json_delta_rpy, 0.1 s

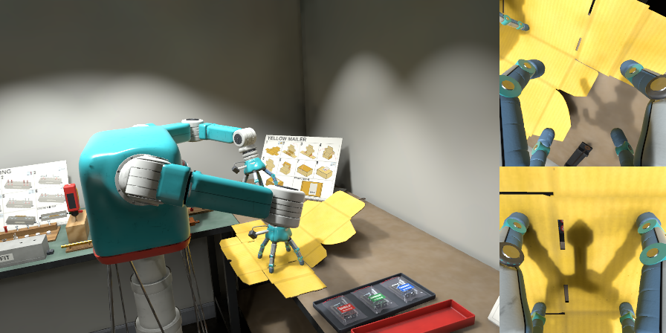R 411 -61 832, 0 0 -100, 69 73 0, 126, tips 0 -73 123, 73 0 123, 0 73 123, -73 0 123. L 446 200 984, 14 -31 -94, -91 33 -24, 99, tips 0 56 123, 57 0 123, 0 -56 123, -56 0 123. Base. Camera 27 -1158 1461, 26 93 -26, 95 -29 -8

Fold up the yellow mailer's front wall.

{"right": {"grip": 0.94}, "left": {"position": {"x": -17.6, "y": -8.3, "z": -9.4}, "rotation": {"roll": 0.7, "pitch": -0.5, "yaw": 0.9}}}
